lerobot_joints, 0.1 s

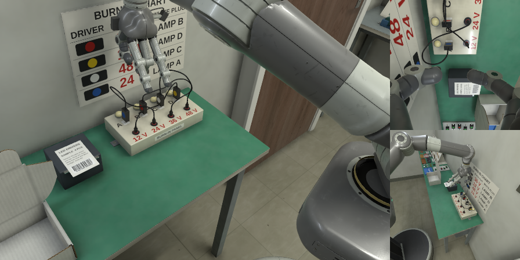R joints -32 59 -64 70 27 97 137, 736 18 258, 2 7 -100, -97 24 0, 35, tips 0 -31 158, 30 124 157, 0 28 160, -30 125 157. Torso joints 790. Base. Camera 137 560 754, 42 -61 -67, -78 -62 8
{"j1.pos": -31.9, "j2.pos": 59.1, "j3.pos": -64.0, "j4.pos": 70.1, "j5.pos": 26.5, "j6.pos": 96.7, "j7.pos": 136.5, "grip.pos": 23, "thumb_x.pos": 0.0, "thumb_y.pos": -30.6, "thumb_z.pos": 157.7, "index_x.pos": 30.3, "index_y.pos": 124.3, "index_z.pos": 157.2, "middle_x.pos": 0.0, "middle_y.pos": 28.1, "middle_z.pos": 159.8, "ring_x.pos": -30.3, "ring_y.pos": 125.0, "ring_z.pos": 156.7, "t1.pos": 790.2, "forward.pos": 0.0, "left.pos": 0.0, "turn_left.pos": 0.0}

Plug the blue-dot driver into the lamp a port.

{"j1.pos": -32.1, "j2.pos": 54.5, "j3.pos": -65.0, "j4.pos": 82.3, "j5.pos": 32.1, "j6.pos": 93.2, "j7.pos": 132.6, "grip.pos": 23, "thumb_x.pos": 0.0, "thumb_y.pos": -30.5, "thumb_z.pos": 157.7, "index_x.pos": 30.3, "index_y.pos": 124.4, "index_z.pos": 157.1, "middle_x.pos": 0.0, "middle_y.pos": 28.8, "middle_z.pos": 160.0, "ring_x.pos": -30.3, "ring_y.pos": 125.1, "ring_z.pos": 156.6, "t1.pos": 789.6, "forward.pos": 0.0, "left.pos": 0.0, "turn_left.pos": 0.0}
